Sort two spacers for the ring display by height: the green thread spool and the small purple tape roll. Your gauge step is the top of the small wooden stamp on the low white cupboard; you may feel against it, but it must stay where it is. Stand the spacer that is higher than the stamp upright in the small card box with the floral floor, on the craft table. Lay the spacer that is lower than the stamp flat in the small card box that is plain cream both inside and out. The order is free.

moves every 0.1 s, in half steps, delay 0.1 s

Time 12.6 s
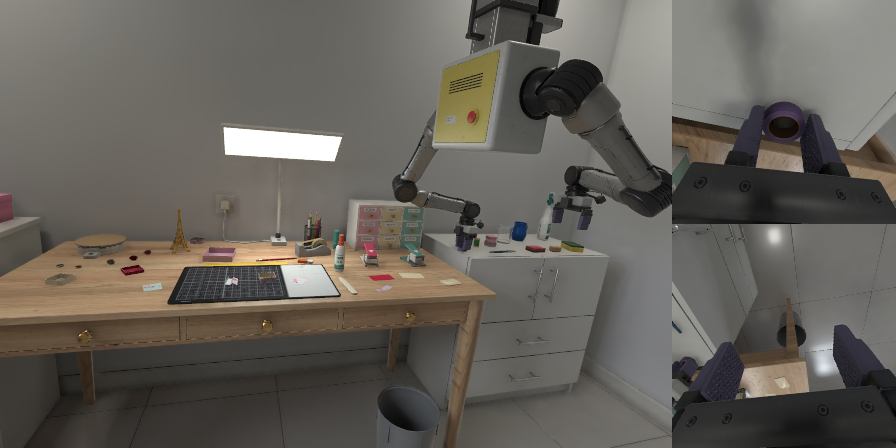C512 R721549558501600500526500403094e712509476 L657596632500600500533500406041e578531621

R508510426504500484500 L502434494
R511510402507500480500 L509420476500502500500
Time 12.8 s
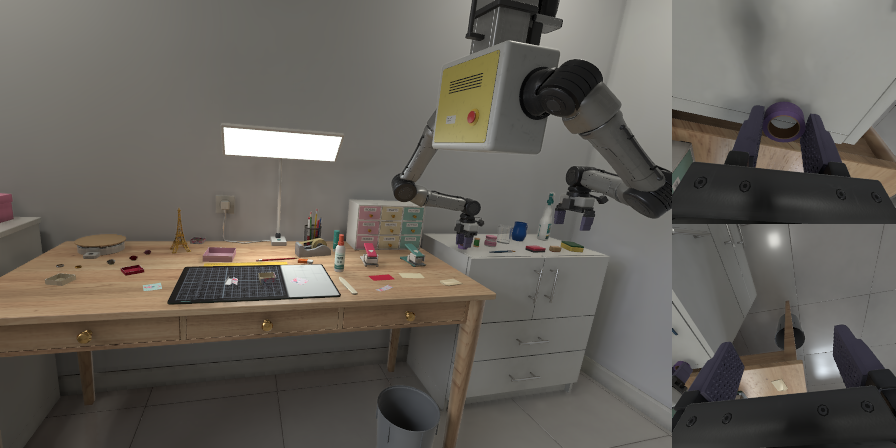C512 R722550553505600501526500403094e711509469 L657591632500600500533500406041e576530623

R513510390507500478500 L517416457
R514512384507500476500 L528424433498504500500
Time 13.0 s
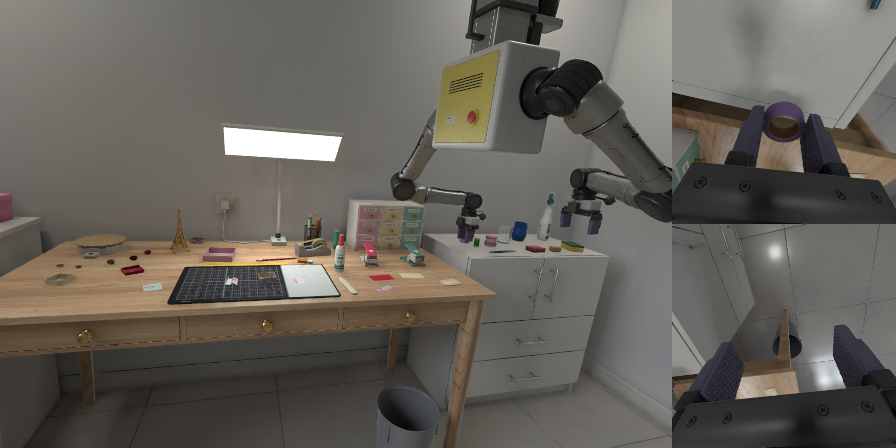C512 R723551543512599504526500403094e710509456 L658582629500600500533500405041e577529623

R514512384505500474500e474482377 L535438417
R513512390505500476500e470476383 L537452409500504500500
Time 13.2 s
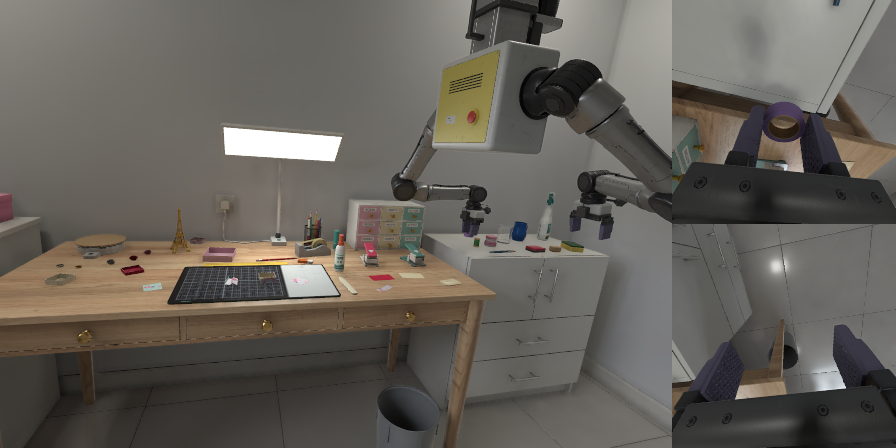C512 R724552531521598506526501403094e707508444 L661575622500600500531500405041e580531621

R513510396505500478500e465472391 L539462405
R509508416505500482500 L539470403500504500500
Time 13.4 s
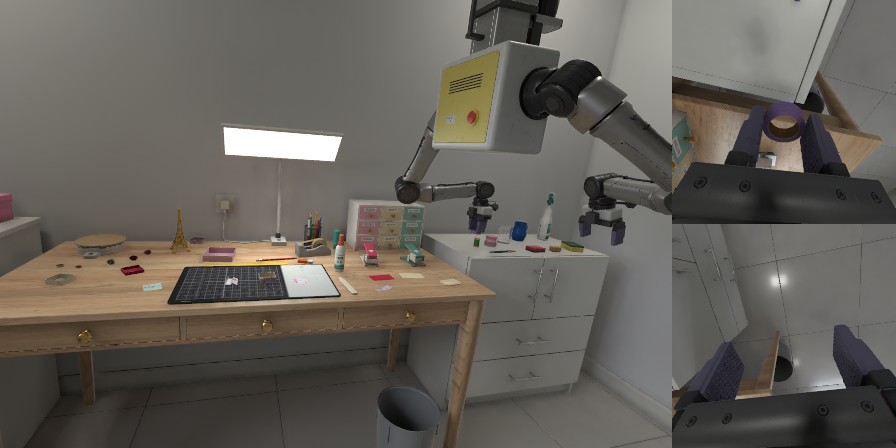C512 R726553520529595508526500403094e703505432 L664570613500600500530500405041e584534617

R506504444504500488500 L539476401
R503502472502500494500 L539476401500504500500
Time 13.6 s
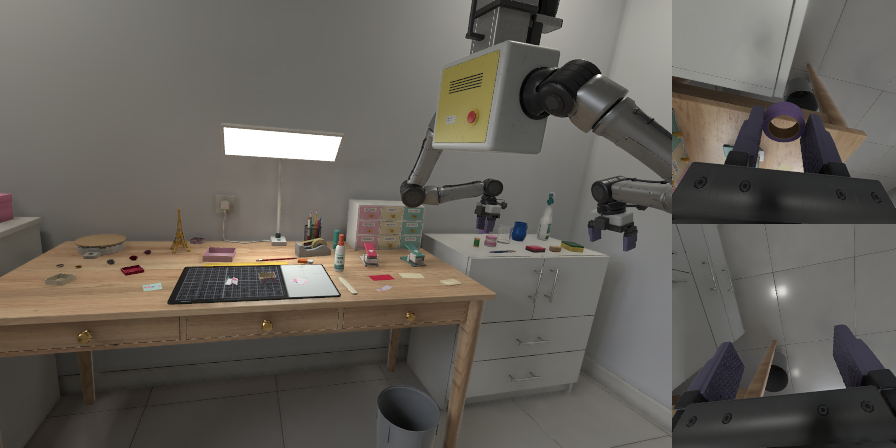C512 R726554512535593509526500403094e700503425 L668567602500600500529500404041e590537613

R502500490 L541476401
L539478405500504500500
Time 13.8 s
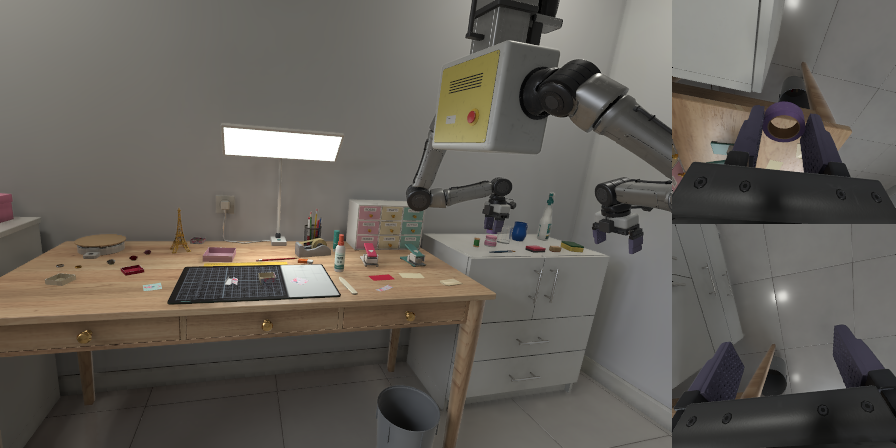C512 R727554510536593510526500403094e700502424 L671565595500600500528500404041e593539610

L535480413
L526484431498502500500e549510473
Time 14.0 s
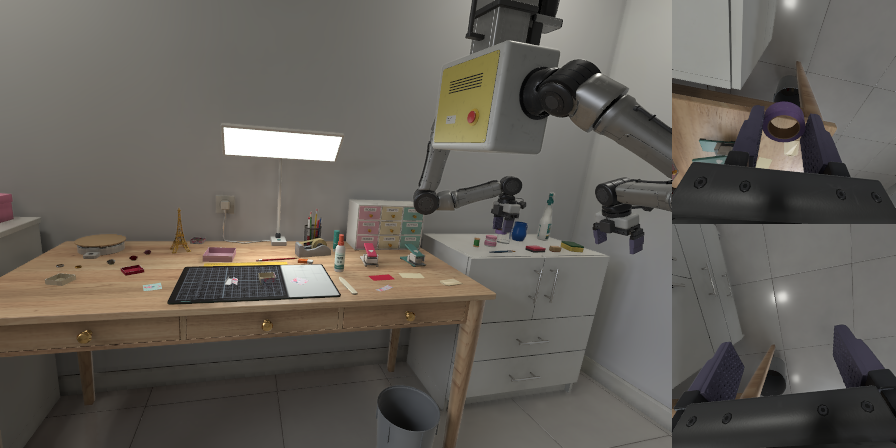C512 R727554509536593510526500403094e700502424 L676562583500600500527500404041e602542601

L519488455498502500500e542500509
L509494480e527496527
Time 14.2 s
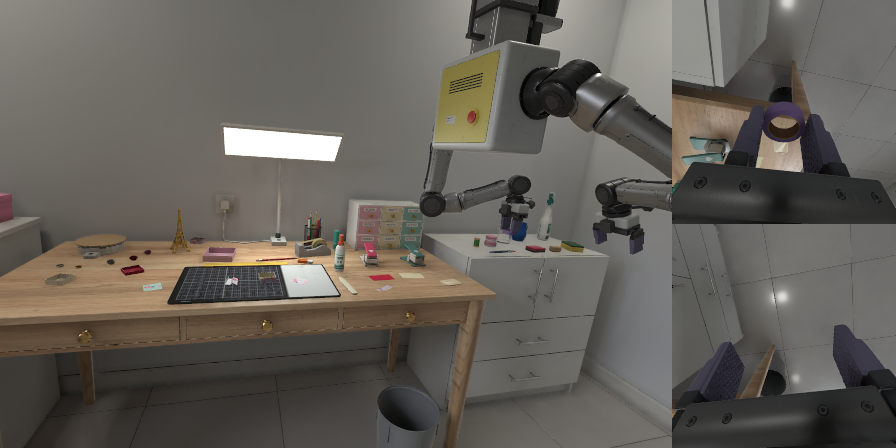C512 R727554509536593510526500403094e700503424 L679561576500600500526500404041e607542601

L502498494
hold
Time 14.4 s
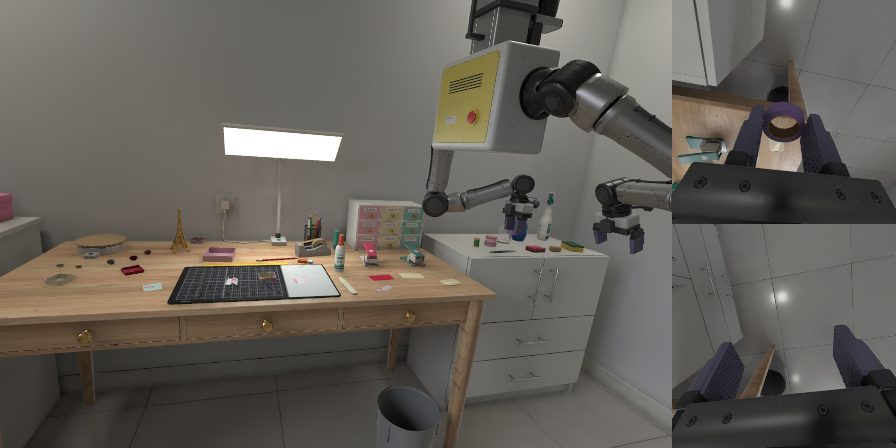C512 R727554509536593510526500403094e700503424 L680560574500600500526500403041e608542603

hold
hold
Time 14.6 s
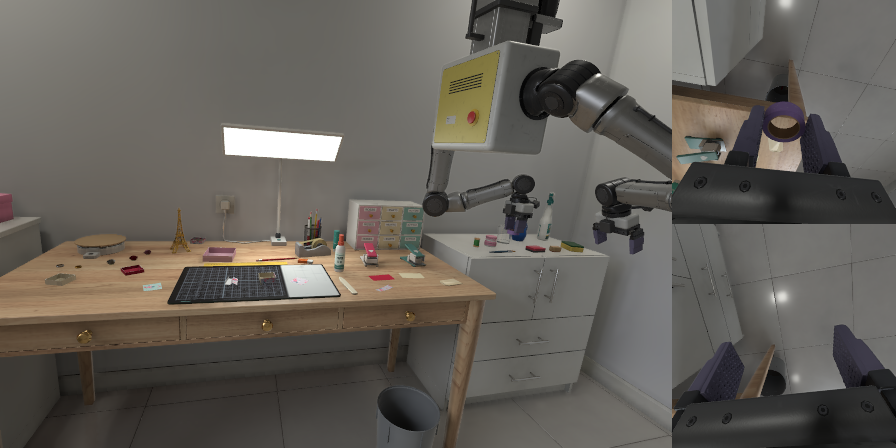C512 R727554509536593510526500403094e700503424 L680560574500600500526500403041e608542603

B500500502
B500500509
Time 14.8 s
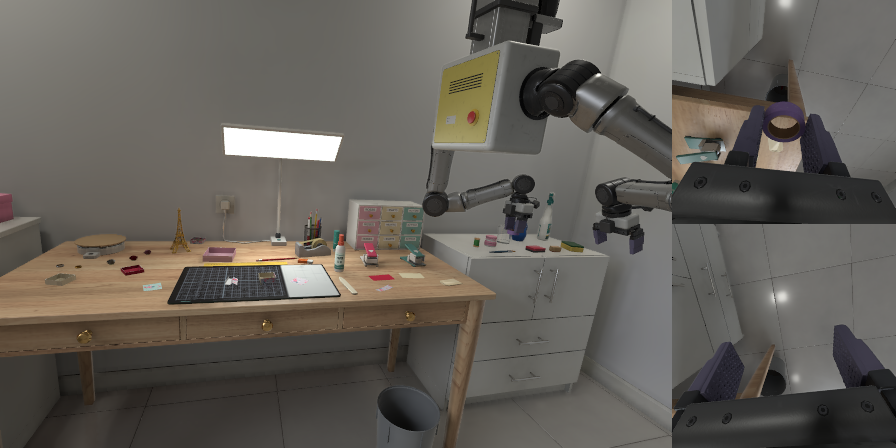C512 R727554509536593510526500403094e700502424 L680560574500600500526500403041e608542603

B500500518
B500500528
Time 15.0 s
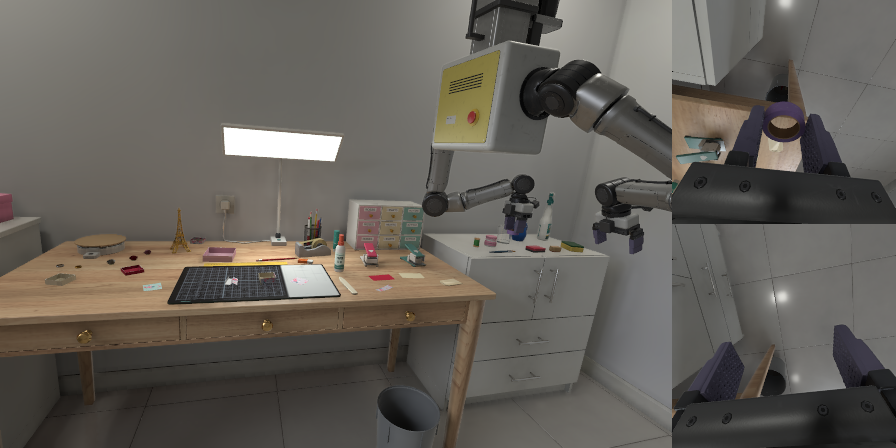C512 R727554511536593510528500404094e702502426 L679560575500600500527499404041e606542603

B500500536
B500500545
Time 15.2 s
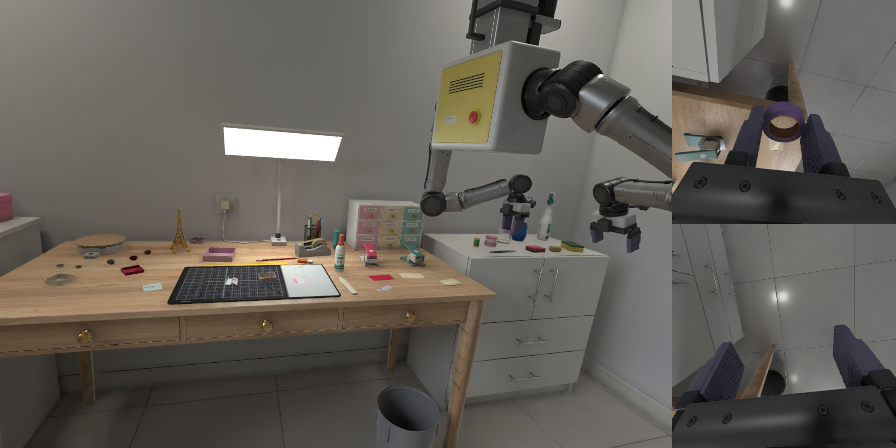C512 R728554516536593512532500405094e707503431 L677560578500600500531499405041e602542603

B500500553
B500500560
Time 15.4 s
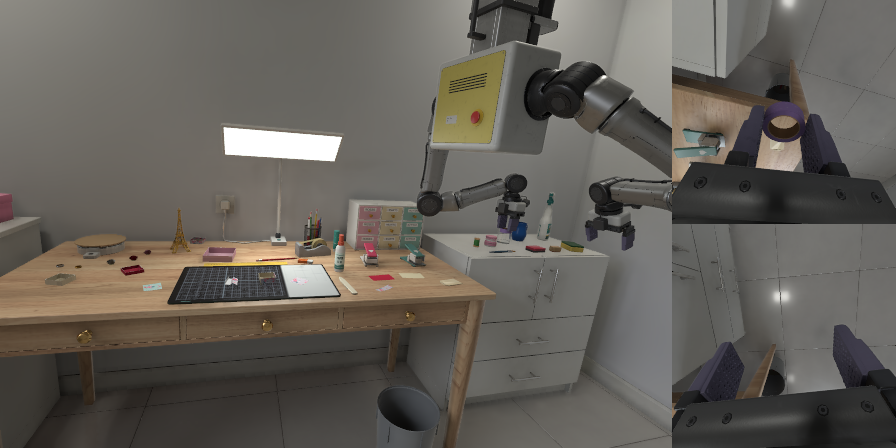C512 R728554523535593514538500407094e714503438 L673560582500600500538499407041e597542602

B500500567
B500500573
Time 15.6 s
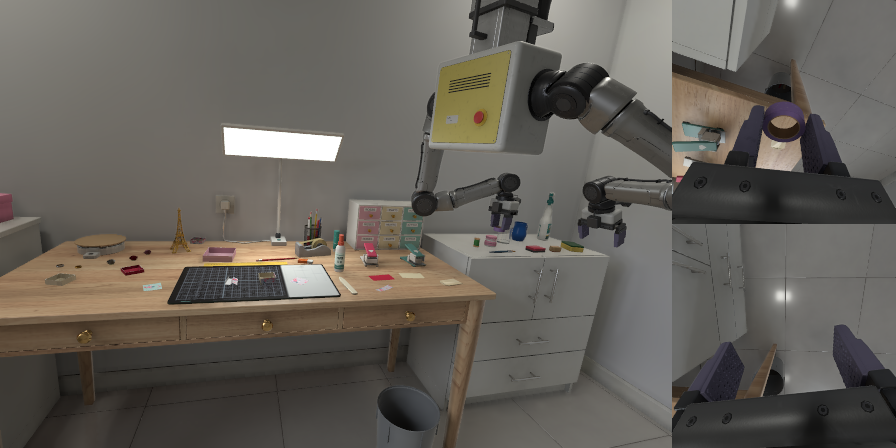C512 R728554534533593517546500411094e721503447 L668560587500600500546499411041e590542600

B500500578
B500500581
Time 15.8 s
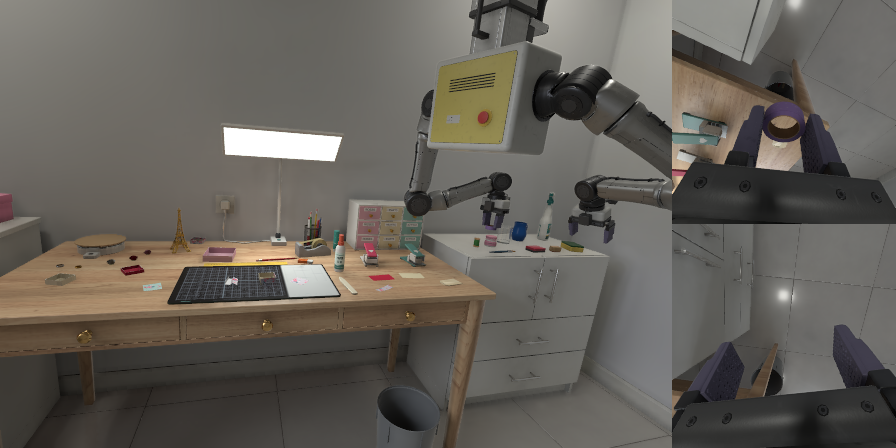C512 R726554546531593521555500417094e729503460 L661560592500600500555499416041e582542597

B500500584
B500500586
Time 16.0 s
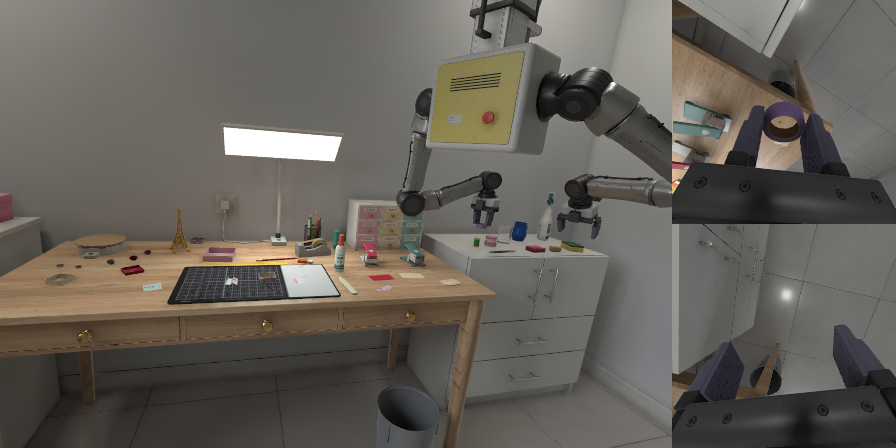C512 R723554559529593524565500424094e737503474 L653560598501600500564499423041e574542593

B500500587
B500500588
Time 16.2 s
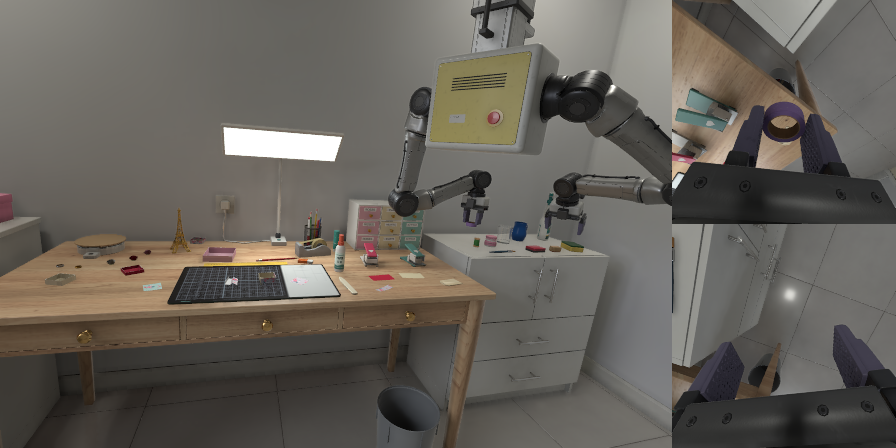C512 R718554572526593528573500432094e742503490 L644560602501600500573499432041e566542587

B500500587
B500500584
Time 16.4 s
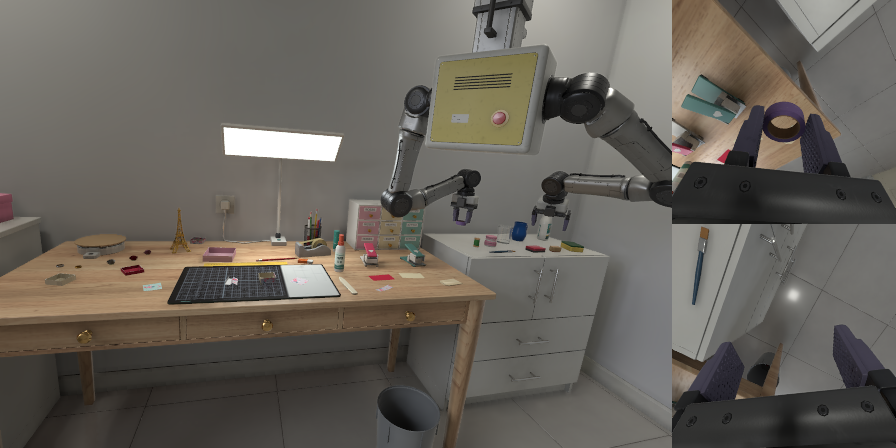C512 R712554585522593531581500442094e746503506 L634560605501600500581499442041e558542581

B500500581
B500500577
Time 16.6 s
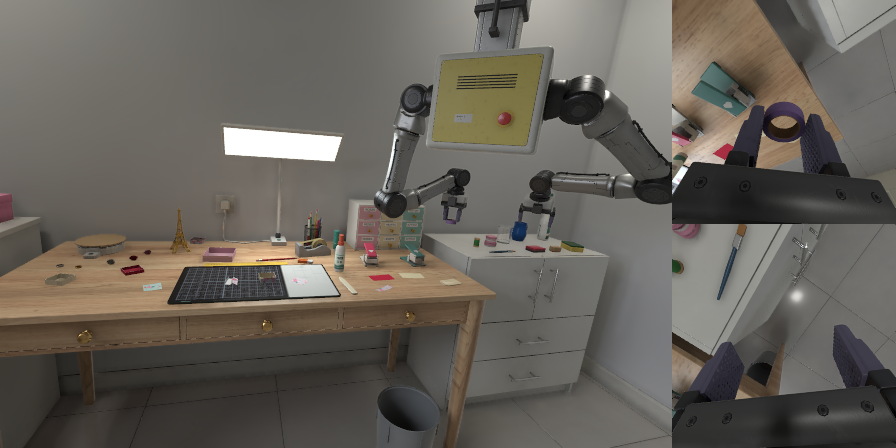C512 R704554596518593533588500452094e747503521 L625560607501600500588499452041e552542574

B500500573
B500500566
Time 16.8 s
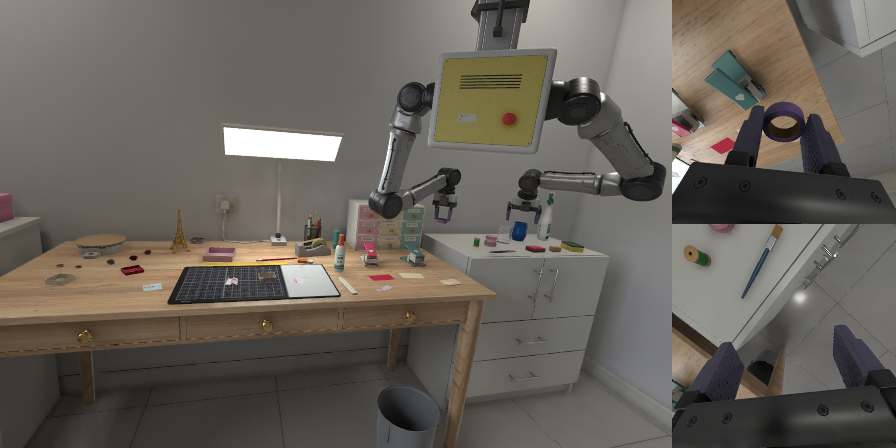C512 R696554605514593535592500462094e747503535 L616560608501600500592499461039e548542567

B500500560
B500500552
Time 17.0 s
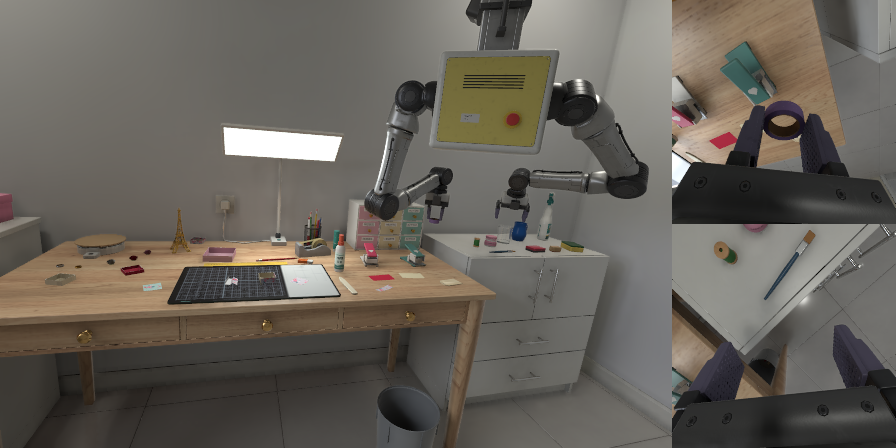C512 R688554613511593536596500471094e745503547 L608560608501600500595499470036e544542561

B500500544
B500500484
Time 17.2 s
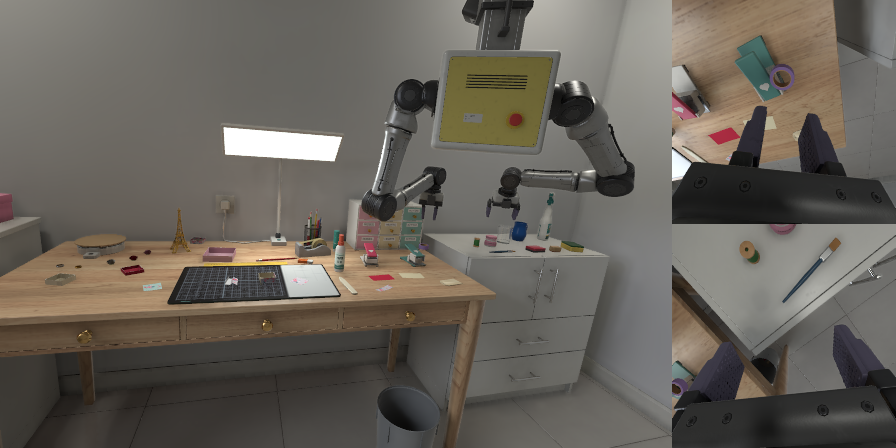C512 R682554618508593537597500478094e744503556 L602560607501600500597499477036e542542556

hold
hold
